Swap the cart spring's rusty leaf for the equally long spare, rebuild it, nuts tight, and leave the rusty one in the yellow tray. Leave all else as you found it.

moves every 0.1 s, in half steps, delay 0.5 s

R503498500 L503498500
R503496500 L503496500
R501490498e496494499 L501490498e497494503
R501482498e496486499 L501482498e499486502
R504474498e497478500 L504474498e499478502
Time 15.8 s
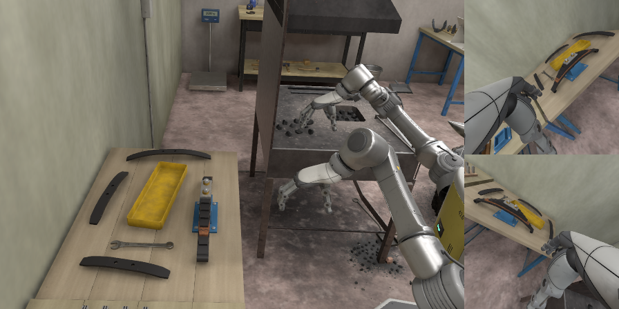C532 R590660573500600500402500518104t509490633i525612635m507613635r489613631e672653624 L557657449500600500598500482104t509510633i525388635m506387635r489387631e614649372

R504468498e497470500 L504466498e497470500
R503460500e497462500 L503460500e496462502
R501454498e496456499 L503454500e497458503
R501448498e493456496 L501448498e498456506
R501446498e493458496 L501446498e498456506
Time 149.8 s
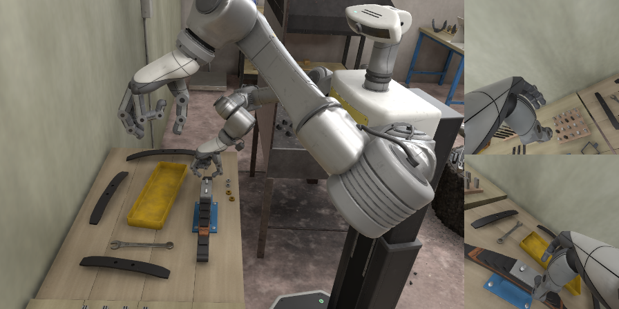C532 R487686521500600500400500499023t515524626i517580629m507546587r489543574e524649607 L471578400500600500598500520049t513482634i525417635m506417635r489456571e552570349

Rr500507499
hold
Rr500503500
R501502498t501506501i500495501m500497500r500495500
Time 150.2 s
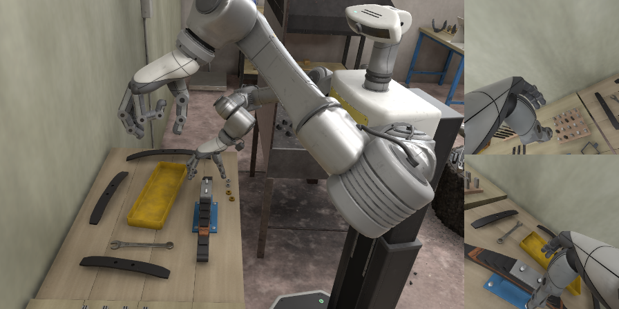C532 R487686521500600500400500499097t509493634i523609636m506603636r488602633e524649607 L471578400500600500598500520049t513482634i525417635m506417635r489456571e552570349

R501510498t501509501i500491501m500493500r500491500
R501522498t502511500i500489500m500490499r500488500
R500534497t502511500i500490500m500489500r500489500e514524496
R500540497t502510500i500490500m500489500r500489500
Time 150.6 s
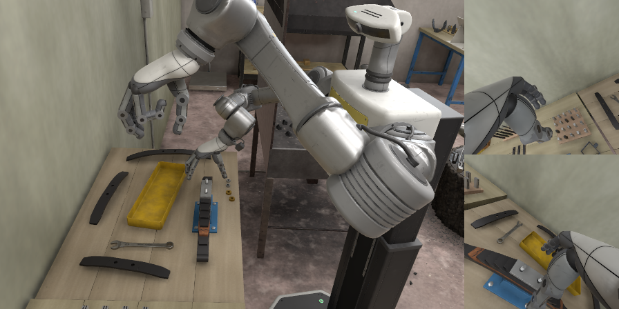C532 R487686521500600500400500499104t509490633i525612635m507613636r488613631e524649607 L471578400500600500598500520049t513482634i525417635m506417635r489456571e552570349

R501540498t502510500i500490500m500489500r500489500
R503534500t502511500i500489500m500489500r500489500
R503522500t502510500i500490500m500489500r500495500
R502512501t500504500i500498500m500498500r500496500
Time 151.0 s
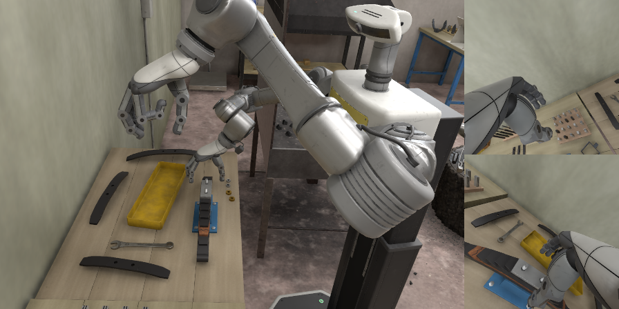C532 R487690520500600500400500499087t510500634i525601636m507604635r489603631e524650607 L471578400500600500598500520049t513482634i525417635m506417635r489456571e552570349

R502504501t501518498i500491499m500495499r500496500
Rt500499500i500498500m500498500r500497500
Rt500502500i500497500m500498500r500498500
R503498500t499494501i500502500m500498500r500499500
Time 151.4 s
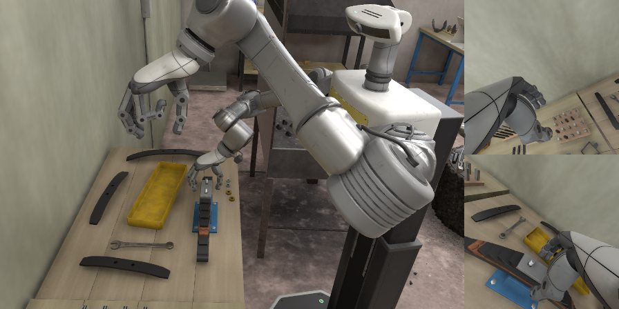C532 R487698520500600500400500499061t512513634i525589636m506591635r489589631e528654607 L471578400500600500598500520049t513482634i525417635m506417635r489456571e552570349

Rt500503501i500496500m500497500r500496500
Rt501504500i500495500m500495500r500495500
Rt501505500m500495500r500495500
Rt501505500i500495500m500495500r500495500
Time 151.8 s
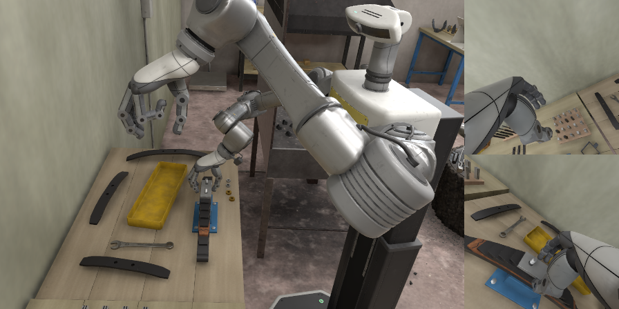C532 R486699520500600500400500499046t514522633i525582635m506585635r489585631e528655607 L471578400500600500598500520049t513482634i525417635m506417635r489456571e552570349

Ri500495500m500495500r500495500
Rt501504500i500499500m500495500r500495500
Rt500499500m500495500r500495500
Rm500498500r500498500
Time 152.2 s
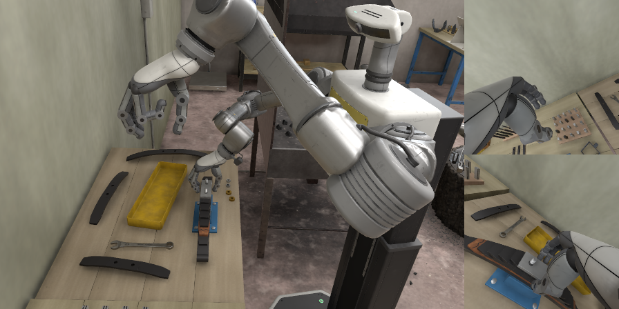C532 R487699520500600500400500499042t514522634i525579636m506582635r489581631e528655607 L471578400500600500598500520049t513482634i525417635m506417635r489456571e552570349

Rt501517496i499489498m500496499r500497499
Rt504535489i498480495m500492497r500495499
Rt505545481i498474491m500487495r500493498
Rt505543481
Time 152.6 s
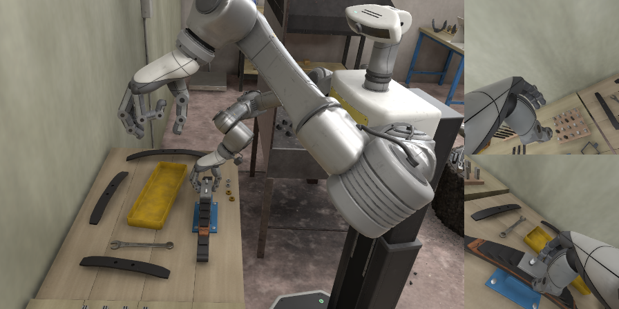C532 R487699520500600500400500499036t514525635i525577636m506576635r489576632e528655607 L471578400500600500598500520049t513482634i525417635m506417635r489456571e552570349

Rt505543481i498474491m499486495r500492498
Rt505543482
Rt505543481
Rt505543481m500486495
Rt505543481
Rt505543481
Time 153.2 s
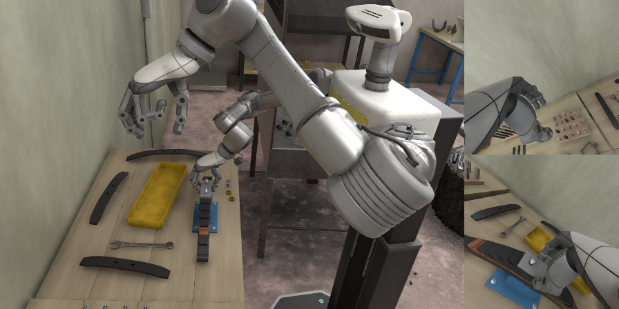C532 R487699520500600500400500499031t515528634i525574635m507575635r489575631e528655607 L471578400500600500598500520049t513482634i525417635m506417635r489456571e552570349

Rt505543481
R503494500t505543481
R503488500t505543481
R503478500t505543481
R503468500t505543481
R502462501t505543481
R503458503t505543481i496474490
R509460508500498500500t505543481e495484506
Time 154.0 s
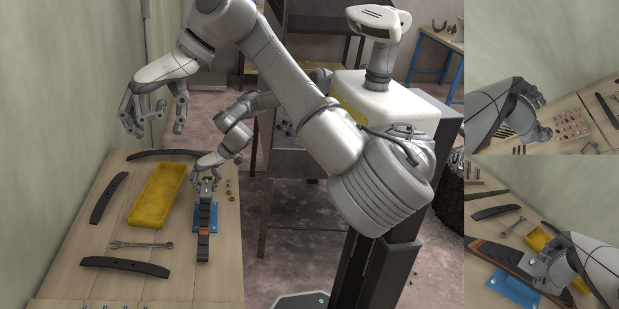C532 R487699520500600500400500499031t515527634i526574635m507575635r489575631e528655607 L471578400500600500598500520049t513482634i525417635m506417635r489456571e552570349

R514466517500494500500t505543481
R525474532500490500500t505543481
R537480551500486500500t505543481
R547498565500482500500t504543481
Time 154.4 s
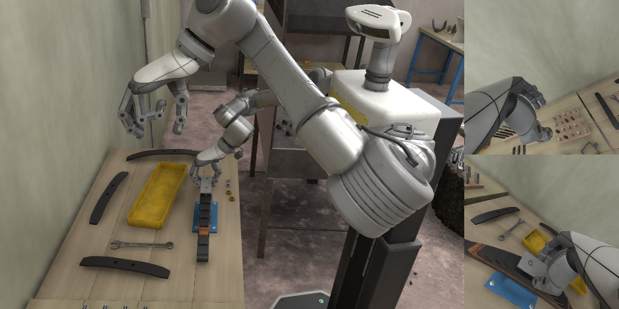C532 R487692520500600500400500499031t515527634i526574635m507575635r489575631e526652607 L471578400500600500598500520049t513482634i525417635m506417635r489456571e552570349

R552520572500482500500t504543481
R547544568500482500500t504543481
R542566558500484500500t504543481
R536582550500486500500t504543481
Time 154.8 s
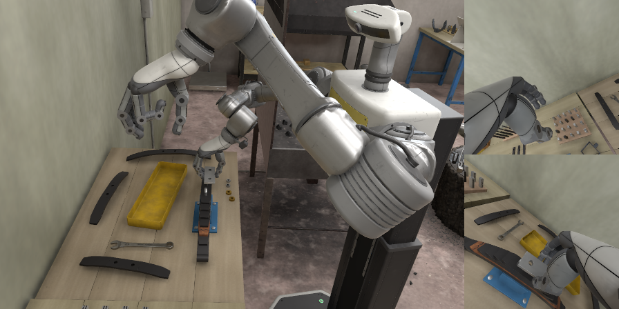C532 R490686525500600500400500493031t515527634i523574635m507575635r488574631e528647612 L470578399501600500598499520049t513482634i525417635m506417635r489456571e552570349

R533590545500488500500t504543481
R530590542500490500500t504543481
R529584536500490500500t504543481
R523574528500492500500t504543481
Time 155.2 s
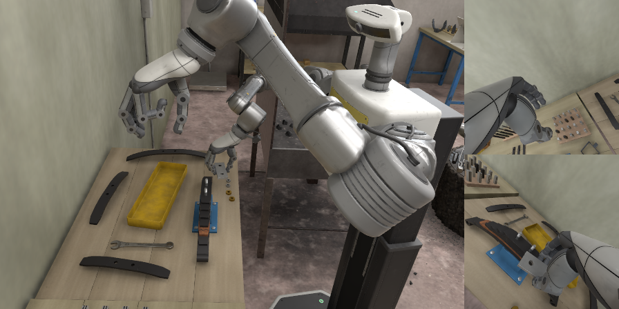C532 R500693540500600500402500480031t515527634i523574635m507574635r488574631e546631628 L471578400500600500598500520049t513482634i525417635m506417635r489456571e552570349

R515564519t504543481
R509550511502498501500t504543481
R506536502t503543481i499474491
R503524500t503543481
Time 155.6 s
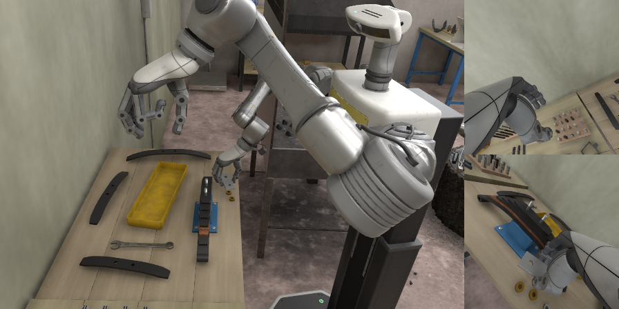C532 R506713549500600500404500471031t515527634i523574635m507574635r488574631e558627633 L470578400501600500598499520049t513482634i525417635m506417635r489456571e552570349

R501512498t503543481
R501506498t501523493i498487496m500493498r500496499
Rt500501500i499500500m499500500r500499500
Rt500499500i499501500m500501500r500501500
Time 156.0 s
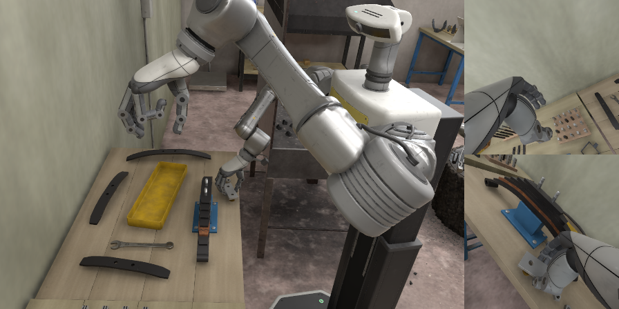C532 R509726553500600500405500467031t515527634i523574635m507574635r488574631e563633633 L471578400500600500598500520049t513482634i525417635m506417635r489456571e552570349

R503498500
Ri500501500m500501500r500501500
Rt500500499i500501500m500501500r500501500
Rt499496500i500505500m500505500r500505500
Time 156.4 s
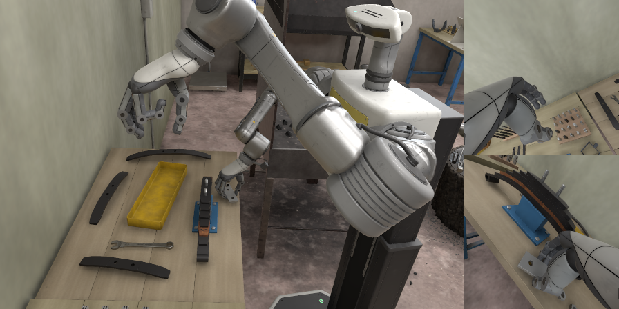C532 R509729553500600500405500468032t515526634i525574635m507575635r489574631e564636632 L471578400500600500598500520049t513482634i525417635m506417635r489456571e552570349

Rt499492500i500508500m500508500r500508500
Rt499492500i500508500m500508500r500508500
Rt499496500i500504500m500504500r500504500
hold
Rt500501500m500499500
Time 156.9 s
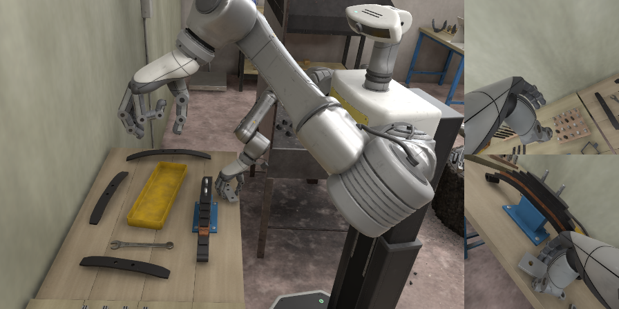C532 R509729553500600500405500468037t514524634i524577636m506577635r489576632e564636632 L471578400500600500598500520049t513482634i525417635m506417635r489456571e552570349

hold
Ri501499500
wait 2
R503488500 L505504507
R503476500 L507514517
R500456503500502500500 L508528533500502500500
R495438509 L509540550
R488430526500506500500 L512552566500502500500
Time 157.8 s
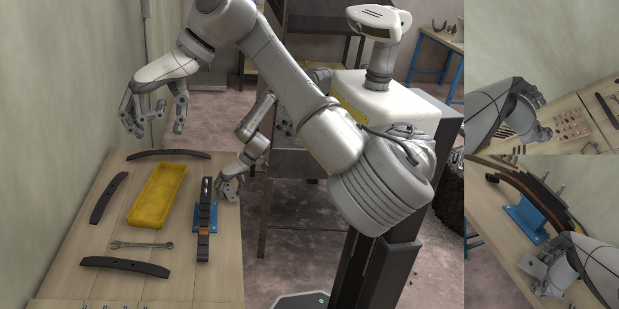C532 R509729553500600500405500468050t513518634i525584636m507584635r488584632e564636632 L471578400500600500598500520049t513482634i525417635m506417635r489456571e552570349

R480428544500512500500 L514562576500504500500
R473432559498518499500 L515566580
R465440570500522500500 L515566580500504500500
R461442578500522500500 L515566580
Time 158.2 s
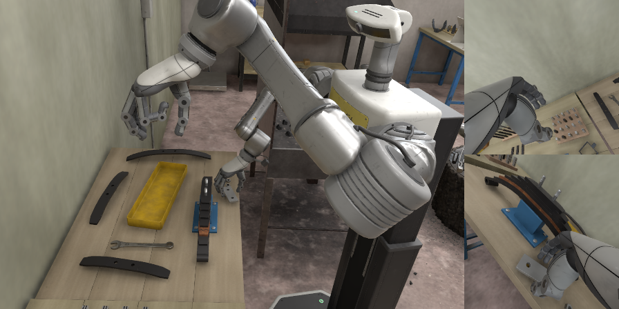C532 R509724553500600500405500468050t513518634i525584636m507584635r488584632e563632633 L471581404500600500598500519049t513482634i525417635m506417635r489456571e551571349

R464444578500522500500 L515566580503504500500
R466450569500520500500 L515566580503504500500e453522539
R473458556501516498500 L514566578501504498500
R481468540502512501500 L515566580500504500500
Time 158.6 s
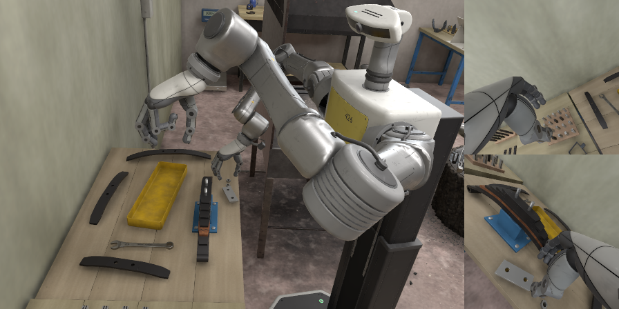C532 R505709562500600500403500476050t513518634i525584636m507584635r488584632e561612636 L473594419500600499599500517049t513482634i525417635m506417635r489456571e544575353

R490480523502508501500 L515566580500504500500
R499490510 L515566580502504501500
L515566580502504501500
L515566580501504498500
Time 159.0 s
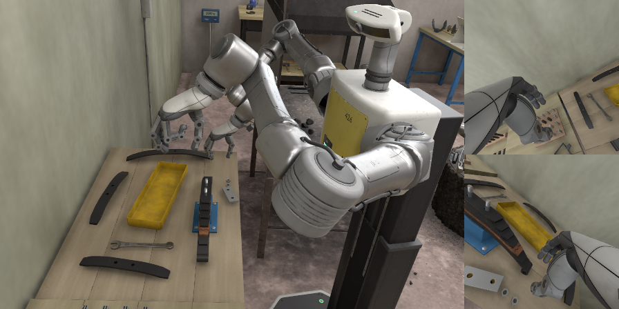C532 R496698578500600499400500492050t513518634i525584636m507584635r488584632e560589634 L476609437500600500599500515049t513482634i525417635m506417635r489456571e534580360

L515566580501504498500
L514566578502504501500
L514566578502504501500e466536569
L515566580502504501500e470536574
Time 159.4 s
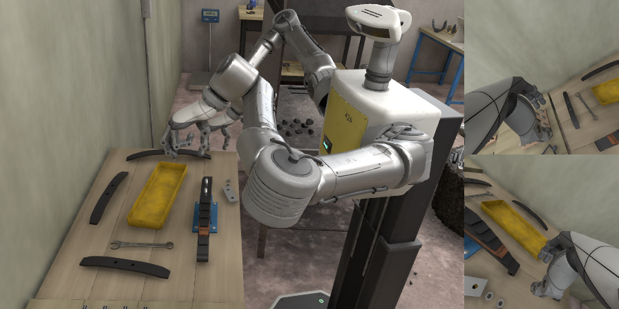C532 R493694584500600500400500499050t513518634i525584636m507584635r488584632e559581631 L478623455500600499599500512049t513482634i525417635m506417635r489456571e523587371

L515566580500504500500
L515564580500504500500
L515566580502504501500
L514566578
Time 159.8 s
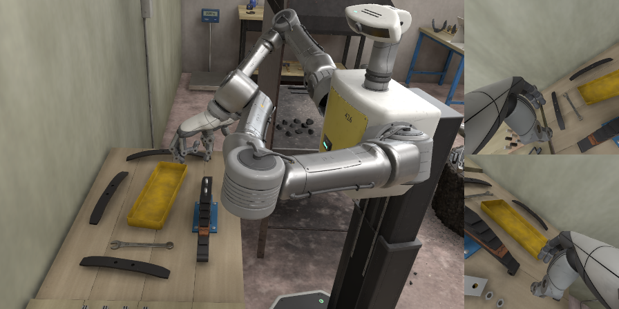C532 R493694584500600500400500498050t513518634i525584636m507584635r488584632e559581631 L480638473501600500600499509049t513482634i525417635m506417635r489456571e513595386

L514566578502504501500
L515564577e497540577
L515564577503504500500e501538575
L513562567e504536565
